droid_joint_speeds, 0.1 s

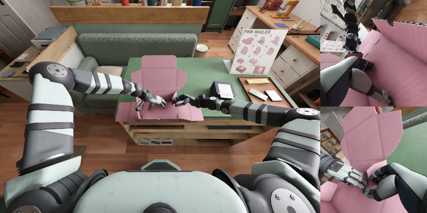R joints 90 56 54 102 -9 -18 -16, 487 -95 912, -26 92 -30, 95 19 -23, 26, tips 13 20 104, 17 57 105, 3 59 105, -10 60 102. L joints 111 19 38 96 3 -17 -88, 484 21 863, 2 -3 -100, -11 99 -3, 81, tips 12 11 103, 17 -89 104, 3 -89 105, -10 -90 102. Torso joints 722. Base. Head 0 57. Camera 120 0 1442, 54 0 -84, 0 -100 0

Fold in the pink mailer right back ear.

[-0.02, -0.08, 0.02, -0.03, -0.02, 0.05, 0.03, 0.68, 0.000, 0.000, 0.000, 0.000, 0.000, 0.000, 0.000, 0.000, 0.000, 0.000, 0.000, 0.000, 0.00, 0.00, 0.00, 0.00, 0.00, 0.01, 0.00, 0.01, 0.000, 0.000, 0.000, 0.000, 0.000, 0.000, 0.000, 0.000, 0.000, 0.000, 0.000, 0.000, 0.000, 0.000, 0.000, 0.00, 0.00, 0.00]
